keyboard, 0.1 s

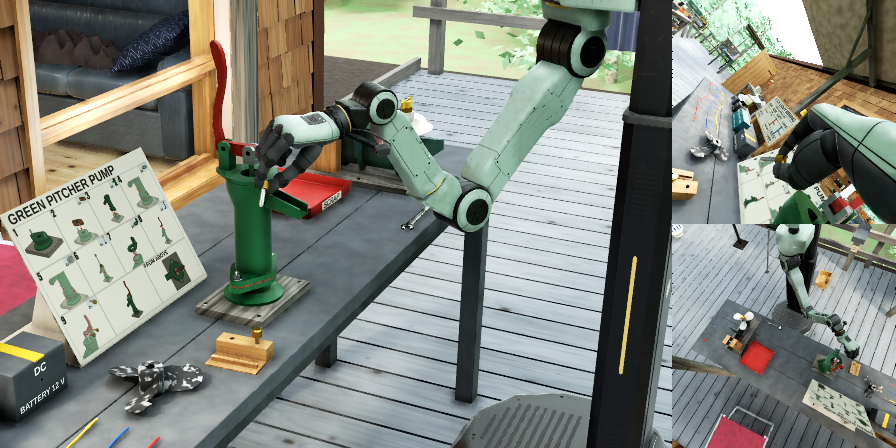R -119 690 1859, -60 78 -18, -58 -58 -57, 2, tips 19 42 148, 21 73 150, 8 54 76, -13 52 67. Base. Camera 1761, 0 38 92, 100 -1 0

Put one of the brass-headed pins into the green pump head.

> d3 r13 w17 k4 e2 x2
